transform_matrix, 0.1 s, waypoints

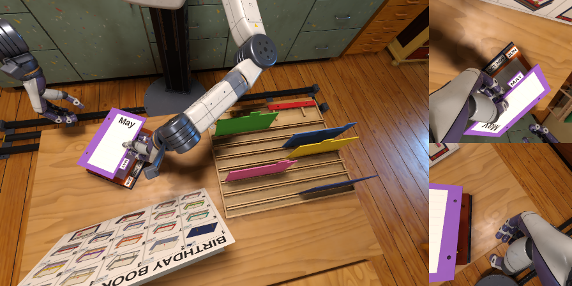R 529 -153 102, -16 59 -79, 67 -52 -53, 31, tips 15 24 124, 21 70 125, 4 70 125, -13 71 121, -27 73 109. L 618 35 109, -22 -95 -23, -19 -19 96, 0, tips 18 -43 122, 22 -57 124, 4 -53 122, -13 -58 121, -28 -59 109. Base. Camera 815 269 656, -40 3 -92, -11 99 8
right matrix: 0.721 0.674 -0.164 0.529 0.619 -0.518 0.591 -0.153 0.313 -0.527 -0.790 0.102; gripper: 0.031; thumb: 0.015 0.024 0.124; index: 0.021 0.070 0.125; middle: 0.004 0.070 0.125; ring: -0.013 0.071 0.121; little: -0.027 0.073 0.109
left matrix: 0.957 -0.193 -0.216 0.618 -0.252 -0.192 -0.948 0.035 0.141 0.962 -0.233 0.109; gripper: 0.000; thumb: 0.018 -0.043 0.122; index: 0.022 -0.057 0.124; middle: 0.004 -0.053 0.122; ring: -0.013 -0.058 0.121; little: -0.028 -0.059 0.109
base: 0.000 0.000 0.000

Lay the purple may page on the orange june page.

right matrix: 0.721 0.674 -0.164 0.529 0.618 -0.517 0.591 -0.153 0.313 -0.528 -0.790 0.102; little: -0.028 0.073 0.109
left matrix: 0.960 -0.191 -0.206 0.619 -0.232 -0.129 -0.964 0.036 0.157 0.973 -0.168 0.098; thumb: 0.021 -0.067 0.109; index: 0.020 -0.044 0.118; middle: 0.005 -0.045 0.117
